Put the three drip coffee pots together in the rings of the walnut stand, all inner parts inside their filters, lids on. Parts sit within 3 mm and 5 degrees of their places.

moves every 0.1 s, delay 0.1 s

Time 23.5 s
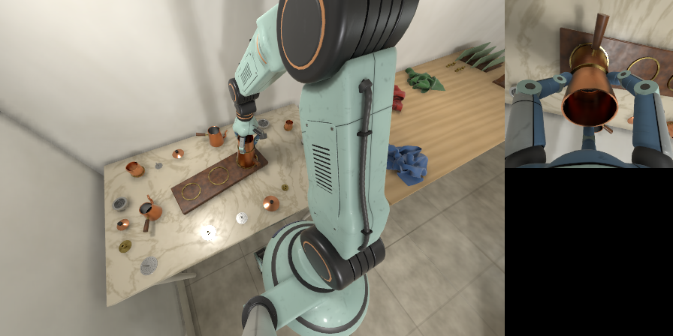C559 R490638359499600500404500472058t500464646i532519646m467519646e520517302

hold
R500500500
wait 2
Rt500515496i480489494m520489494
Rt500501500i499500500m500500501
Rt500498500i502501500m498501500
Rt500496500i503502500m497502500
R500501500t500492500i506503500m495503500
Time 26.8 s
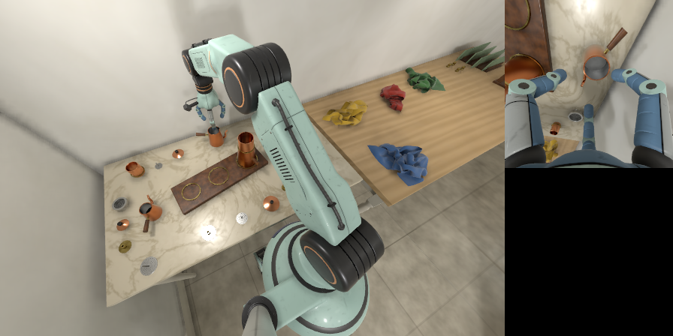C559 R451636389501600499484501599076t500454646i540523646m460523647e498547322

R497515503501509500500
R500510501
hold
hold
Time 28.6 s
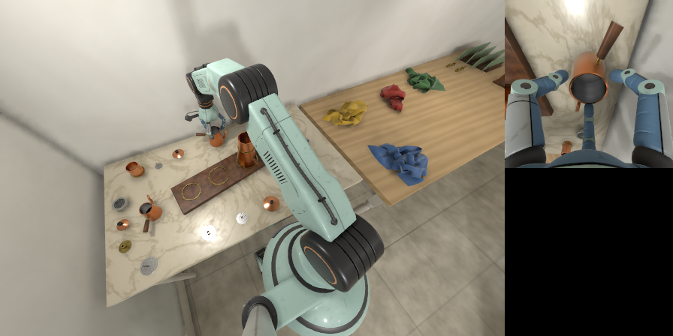C559 R448653391501600500502500600068t500459646i537521646m463521646e495556326

Rt500505500i496498500m504497500
Rt500505500i496498500m504497500
Rt500505500i496498500m504498500
Rt500499500i496498500m499500500
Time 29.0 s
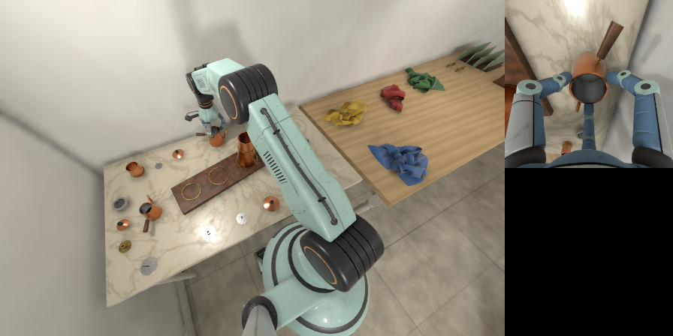C559 R448653391501600500502500600058t500464647i532519646m467519647e495556326

Rt500501500i500499500m501499500
Rt500511497i487492496m514491496
Rt500523493i475485490m527484489
Rt500529488i467481483m535480482
hold
R501495497500497500500
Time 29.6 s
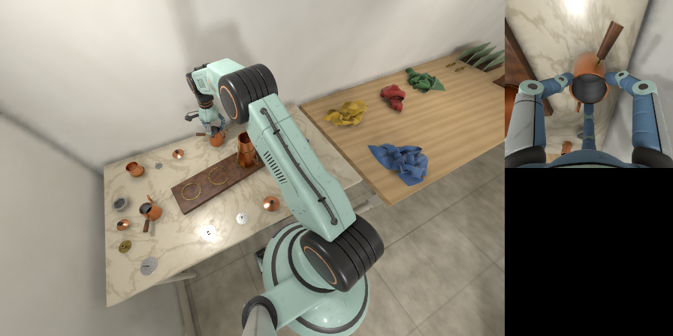C559 R448653391501600500502500600054t500466646i530517646m469518646e495556326

R502486492500493501500t500526489
R503481485500485501500
R504481477500475500500
R504484472499469500500
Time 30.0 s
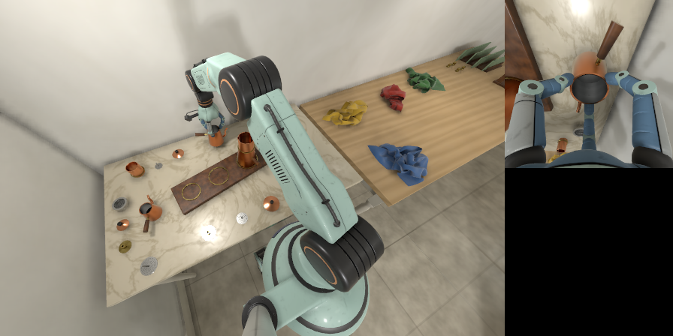C559 R449649387500600500489500599053t500467646i530518646m469518646e496550323

R505487470499467500500
R505489470500467500500
R506489470500467500500
R506490469499467500500
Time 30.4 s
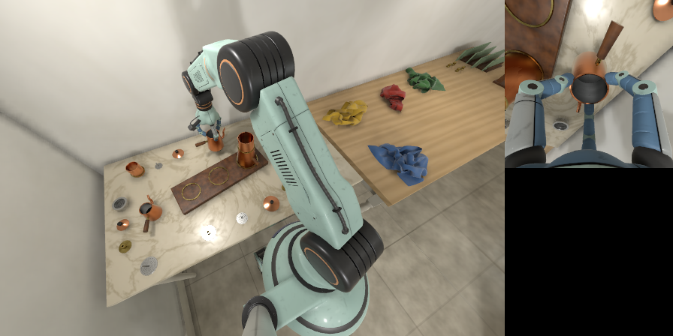C559 R451643375500600500444500583053t500467646i530518646m469518646e499538315

R505491469499468500500
R505492469500468500500
R505492468500467499500
R505493469499467499500
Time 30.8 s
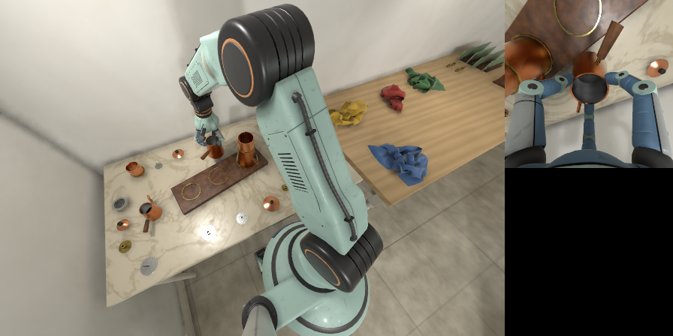C559 R454639361500600500411499546053t500467646i530518646m469518646e502528306

R506495469499468500500i467482482m533480482
R506496468499467500500
R506498469499467500500
R505501470499468500500
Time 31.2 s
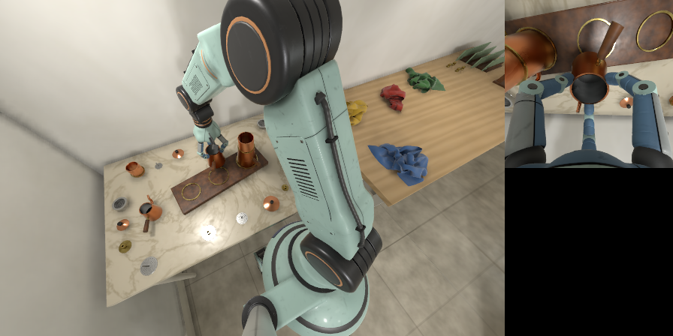C559 R456637347500600500400500497053t500467646i530518646m469518646e505521298

R504505474499472500500
R503507481500479500500
R502508491500490500500
R501506498
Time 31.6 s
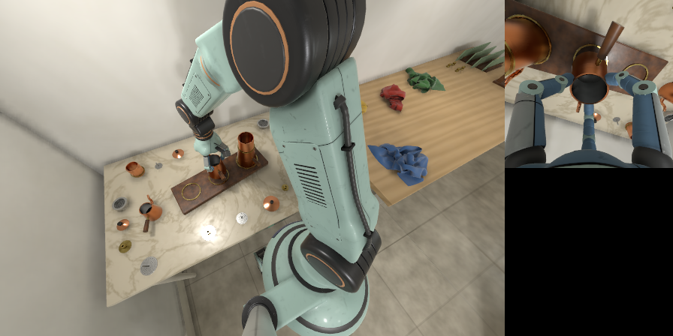C559 R458639336500600500410500457053t500467646i530518646m469518646e507517293

R500503501
R500501501
R500500500
hold
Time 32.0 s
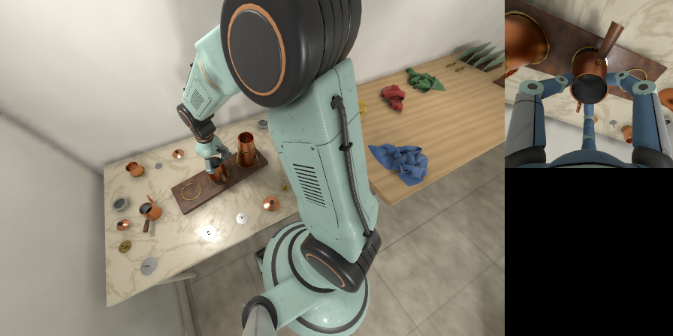C559 R459640336500600500411500454053t500467646i530518646m469518646e506518294

hold
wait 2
R500508499
R500515499
R500513500
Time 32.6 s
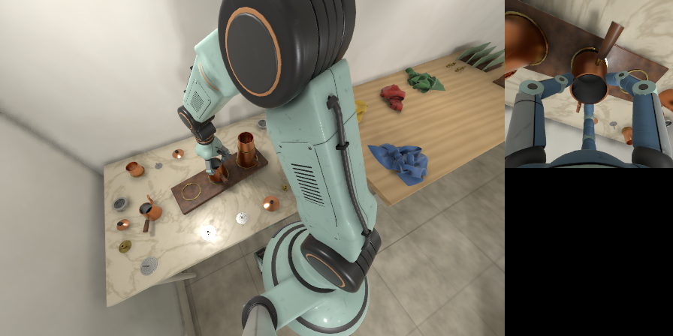C559 R459643335500600500411500455053t500467646i530518646m469518646e505518294

R500509500
R500507500
R500506500
hold
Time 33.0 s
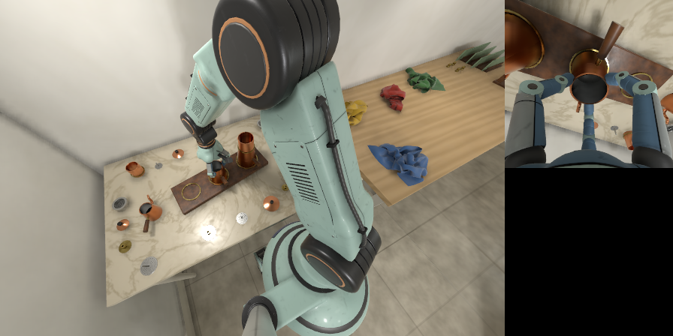C559 R459647335500600500411500455053t500467646i530518646m469518646e503521296

R500501500
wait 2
Rt500513496i482491494m518490494
Rt500501500i499500500m501500500
Rt500498500i502501500m498501500
Rt500496500i503502500m497502500
Rt500492500i506503500m494503500
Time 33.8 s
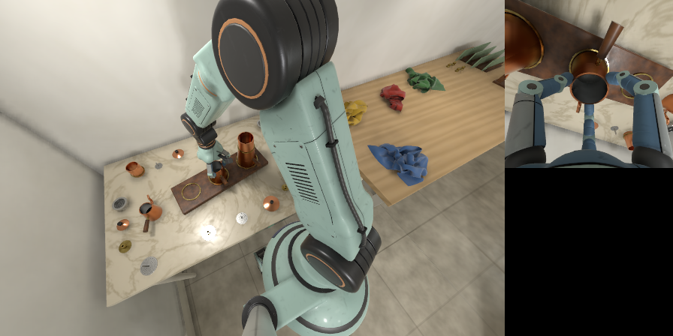C559 R459648335500600500411500455057t500465646i532519646m467519646e503521296

Rt500492500i506503500m494503500
Rt500495500i504502500m497501500
hold
R500495500
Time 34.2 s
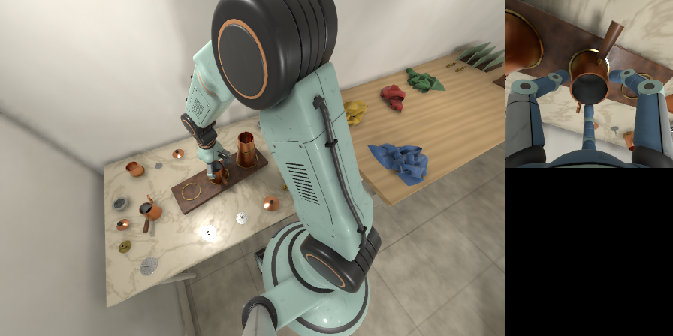C559 R459648335500600500411500455071t500457646i538522646m462522646e503521297

R500485500
R492479495500501500500
R477479486500504500500
R464485478500506500500
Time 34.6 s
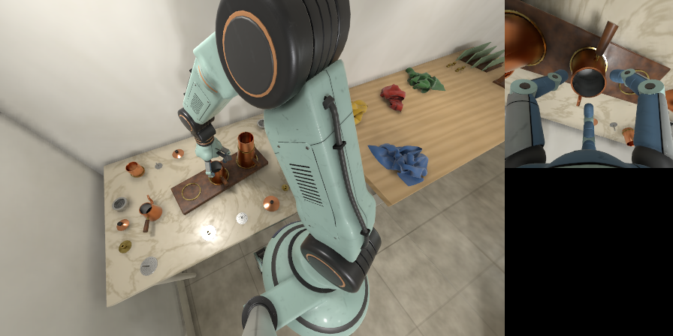C559 R457642334500600500411500455071t500457646i538522646m462522646e505519294

R457493473500506500500
R455499471500507500500
R454502471500508500500
R454504470499508500500
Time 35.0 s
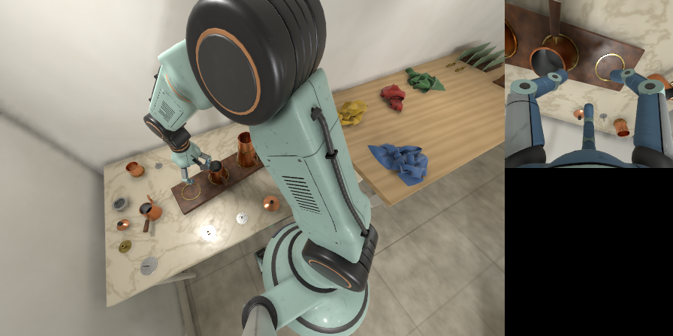C559 R440638323500600500407500464071t500457646i538522646m462522646e498520289

R454506470499507501500
R454506471500507501500
R455506471500507500500
R454508471500507501500
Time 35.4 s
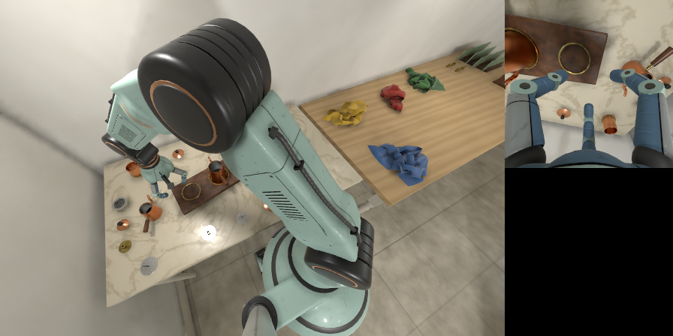C559 R422640311501600500403500474071t500457646i538522646m462522646e486527285

R455509472500507501500
R460508475500507501500
R467507479500506501500
R478508486
